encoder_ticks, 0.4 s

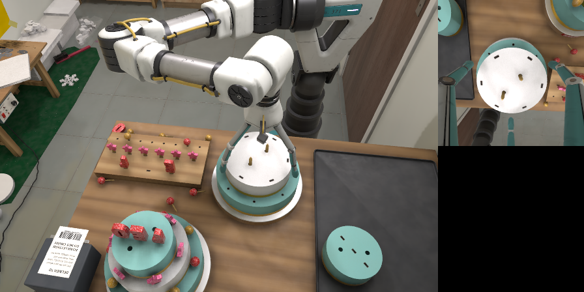R joints 104 67 -84 121 -80 100 4, 403 -245 963, 0 0 -100, -63 -78 0, 175, tips 0 -101 197, 87 51 197, -87 50 197. Torso joints 272. Base. Camera 883 -343 1638, -61 0 -79, 5 100 -4
3234,2815,1093,3424,1135,3186,2089,175,0,-101,197,87,51,197,-87,50,197,272,0,0,2048

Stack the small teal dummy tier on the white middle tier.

3270,2807,1091,3412,1162,3206,2090,175,0,-100,198,87,50,198,-87,50,197,272,0,0,2048
